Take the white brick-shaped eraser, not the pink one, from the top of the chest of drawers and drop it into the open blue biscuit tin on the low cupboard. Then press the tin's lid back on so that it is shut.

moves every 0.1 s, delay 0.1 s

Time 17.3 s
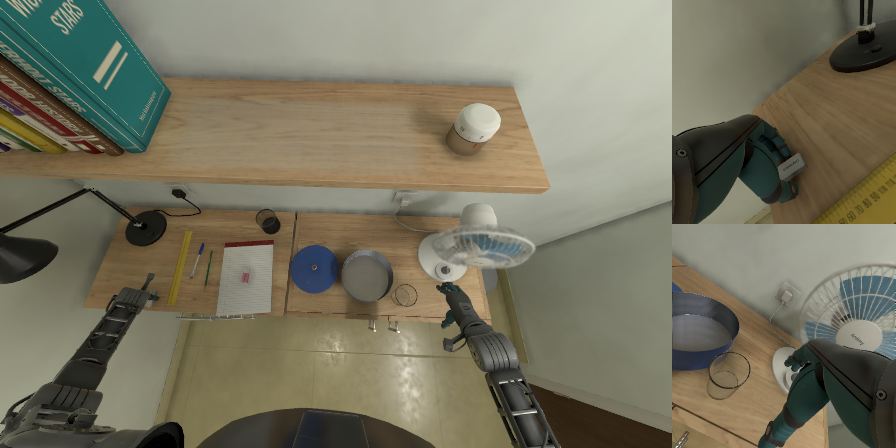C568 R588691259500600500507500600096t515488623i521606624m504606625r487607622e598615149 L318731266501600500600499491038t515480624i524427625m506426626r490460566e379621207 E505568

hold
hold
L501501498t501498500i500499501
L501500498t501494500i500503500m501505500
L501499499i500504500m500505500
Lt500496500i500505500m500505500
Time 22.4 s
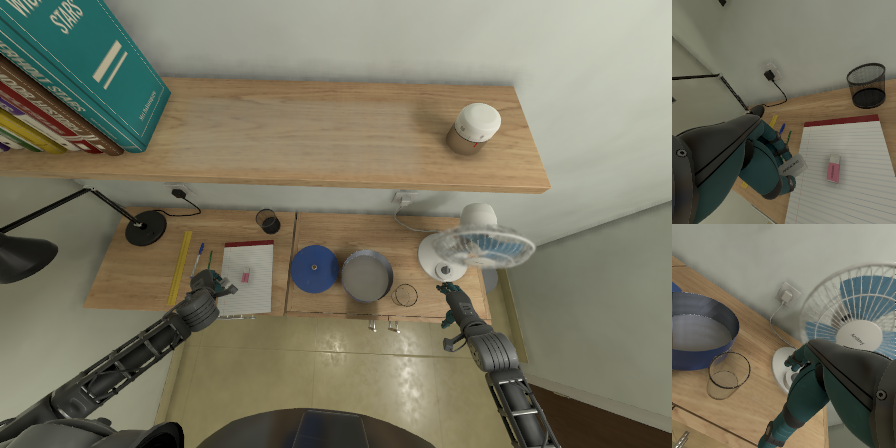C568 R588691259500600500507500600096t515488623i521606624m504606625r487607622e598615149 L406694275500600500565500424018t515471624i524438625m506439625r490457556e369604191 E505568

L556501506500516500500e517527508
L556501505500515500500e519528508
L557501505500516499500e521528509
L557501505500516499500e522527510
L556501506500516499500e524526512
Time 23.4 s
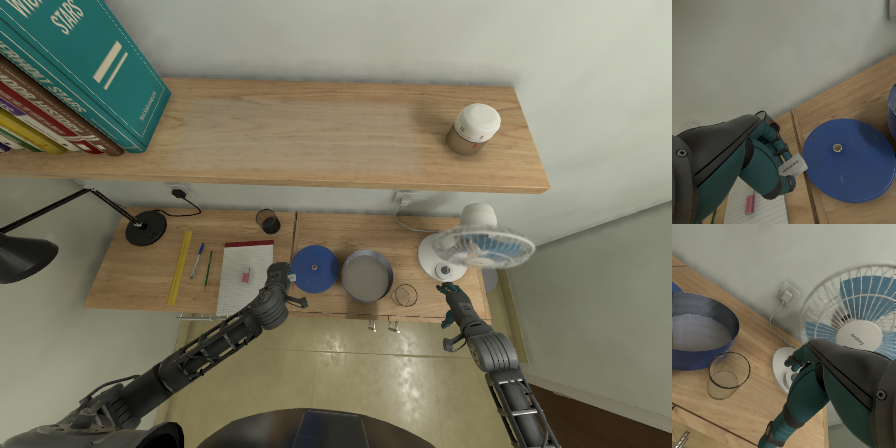C568 R588691259500600500507500600096t515488623i521606624m504606625r487607622e598615149 L462695281499600500516500401018t515471624i524438625m506439625r490457556e391631202 E505568

L556500505500515499500e531518519
L557501505500515499500e532517521
L557501505500516500500
L557501506500516500500
L557500506500516499500
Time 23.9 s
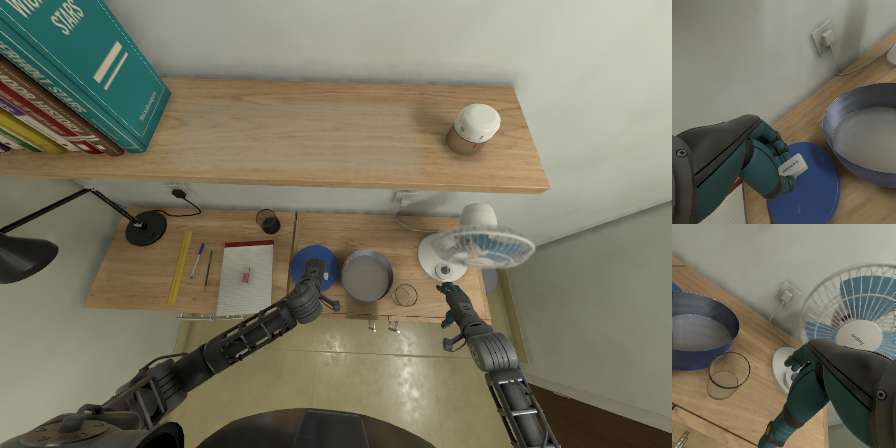C568 R588691259500600500507500600096t515488623i521606624m504606625r487607622e598615149 L491696284499600500489500401018t515471624i524438625m506439625r490457556e407640212 E505568

L557500506499515499500
L556501505500515499500e535506525
L556501505500515500500
L554501505500515500500
L551500505500514499500
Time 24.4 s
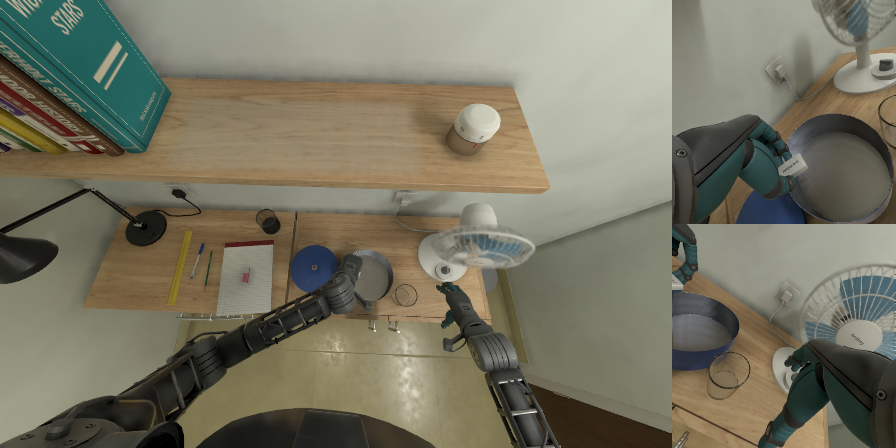C568 R588691259500600500507500600096t515488623i521606624m504606625r487607622e598615149 L519696287499600500463500407018t515471624i524438625m506439625r490457556e425645223 E505568

L539500504500511499500
L524500503500507500500
L511500501500504500500
hold
hold
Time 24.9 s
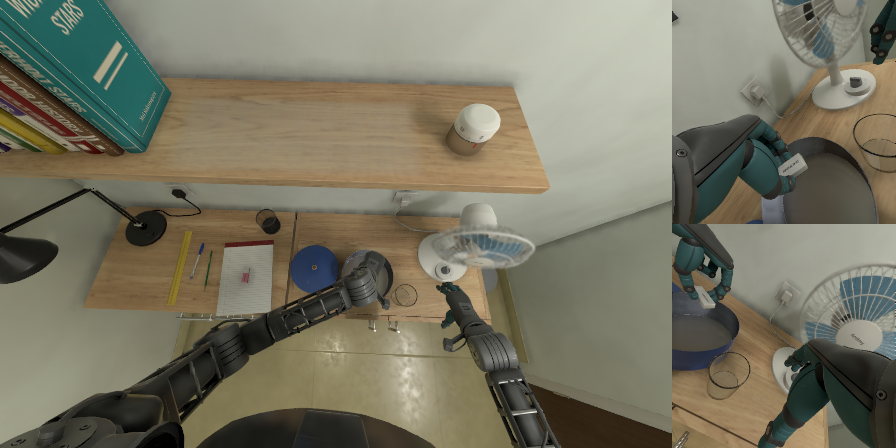C568 R588691259500600500507500600096t515488623i521606624m504606625r487607622e598615149 L533696289500600500450500413018t515471624i524438625m506439625r490457556e437644231 E505568

hold
hold
L499509499
L498518499
L497531497
L497539498e502500499
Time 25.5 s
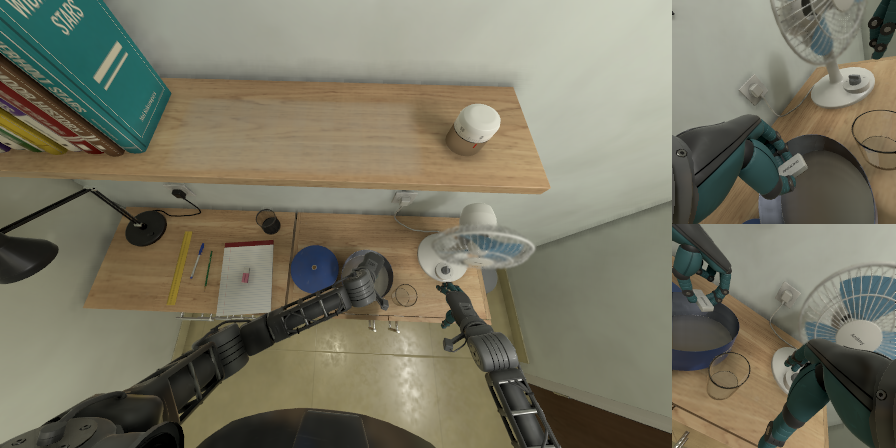C568 R588691259500600500507500600096t515488623i521606624m504606625r487607622e598615149 L533700288500600500450500413018t515471624i524438625m506439625r490457556e437644230 E505568

L497544498t502486496
L498542500
L500540499
L501537499t501490497i499505499m500505498
L500528500t500497499i500502499m500502499
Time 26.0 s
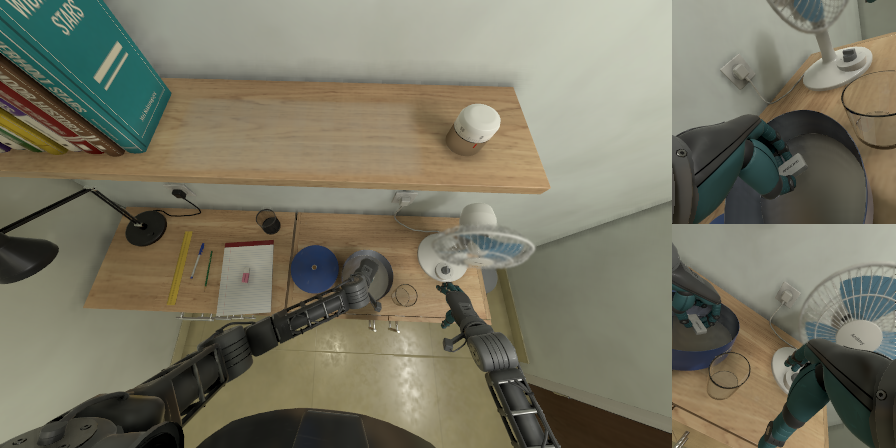C568 R588691259500600500507500600096t515488623i521606624m504606625r487607622e598615149 L532720288500600500451500413018t515471624i524438625m506439625r490457556e440645229 E505568

L500518501t500501500i500499500m500499500
L500509501t500503500i500497500m500497500
L500503500t500504500i500495500m500495500
Lt500512500i500488500m500486500r500502504
Lt500508500m500488500r500501505
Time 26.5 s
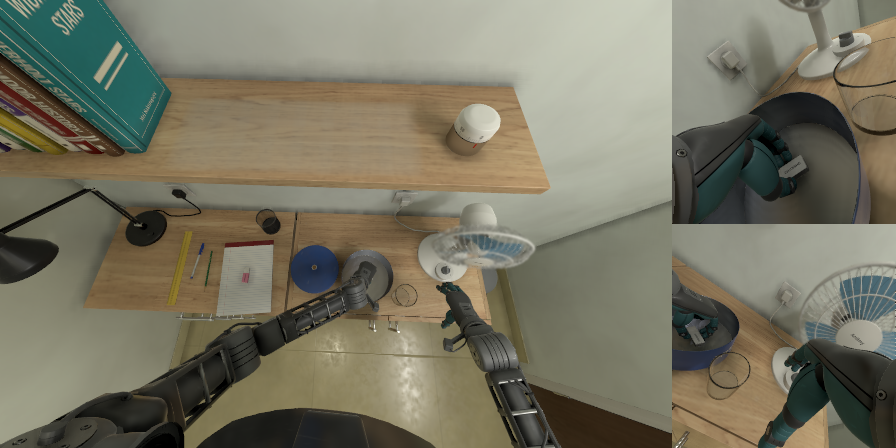C568 R588691259500600500507500600096t515488623i521606624m504606625r487607622e598615149 L532728288500600500451500413025t515475624i524435625m506435625r490457556e444644229 E505568

Lr500501505
Lm500498500r500501505
Lr500501504
Lr500501503
Lr500501502
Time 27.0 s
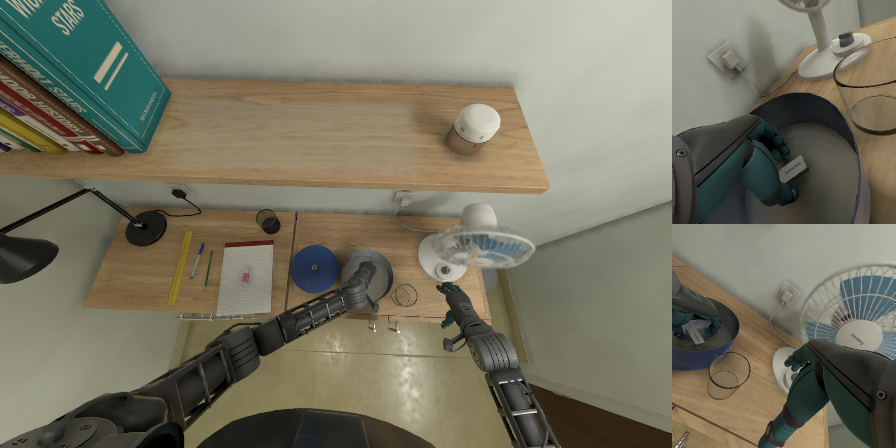C568 R588691259500600500507500600096t515488623i521606624m504606625r487607622e598615149 L532728288500600500451500413044t515483624i524424625m506424625r490459564e444644229 E505568

hold
hold
L499494500t501497500i500501500m500501500
L498485501t501492500i500503500m500504500r500500498
L496471501t500497500i500501500m500501500r500499500e484501502
L494460501t500493499i500504500m500504499r500500499e479500503
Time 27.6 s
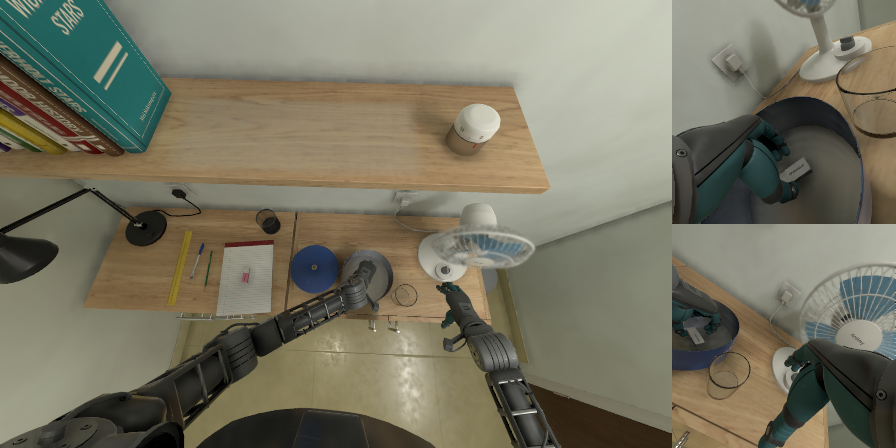C568 R588691259500600500507500600096t515488623i521606624m504606625r487607622e598615149 L531725288500600500451500413037t515478624i524426625m506426625r490460565e442645229 E505568

L492453502t500503500i500499500m500499500r500500501
L488453503i500499500m500499500
L480463504
L469474505
L457488507
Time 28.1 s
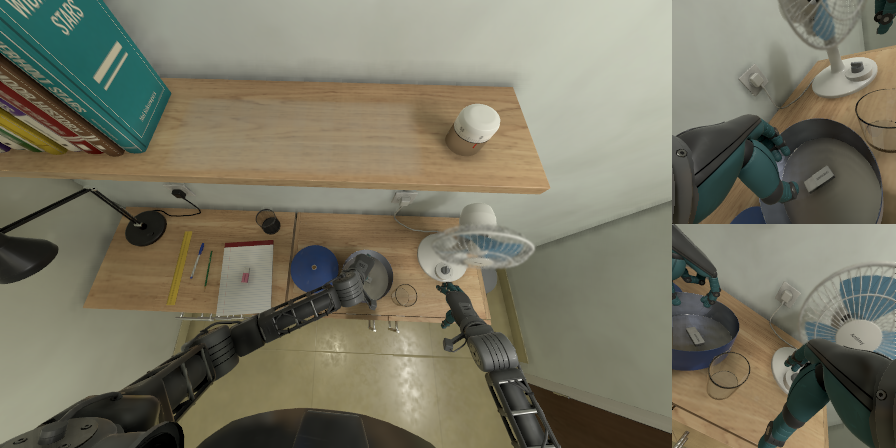C568 R588691259500600500507500600096t515488623i521606624m504606625r487607622e598615149 L525704289500600501450500413039t515480624i524426625m506425625r490460566e431644229 E505568

L450496508
L447501508e454489499
L447500509e454486500
L448501510e457484499
L450504509e461483497
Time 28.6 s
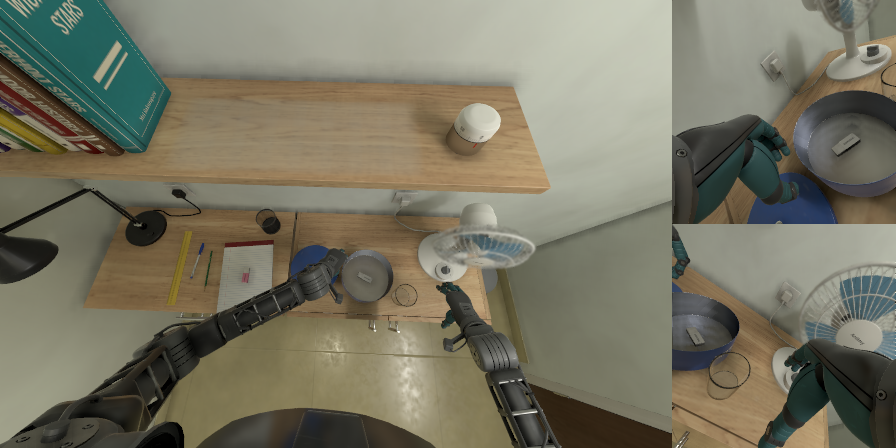C568 R588691259500600500507500600096t515488623i521606624m504606625r487607622e598615149 L500701293500600501451500413040t515480624i524426625m506425625r490460566e410640228 E505568

L457513506499500500500
L466522505
L476533504
L483539502
L488538501
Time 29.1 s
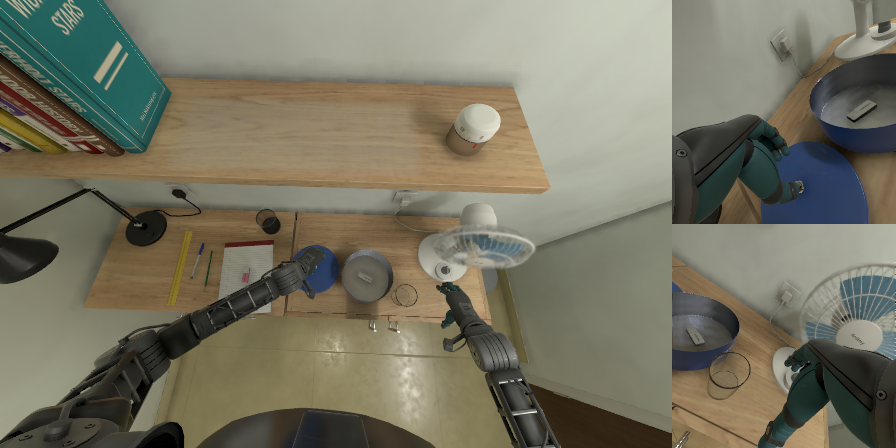C568 R588691259500600500507500600096t515488623i521606624m504606625r487607622e598615149 L483709296500600500451500413040t515480624i524426625m506425625r490460566e397634226 E505568

L492532500
L497525501
L499520500
L501513500
L500508500
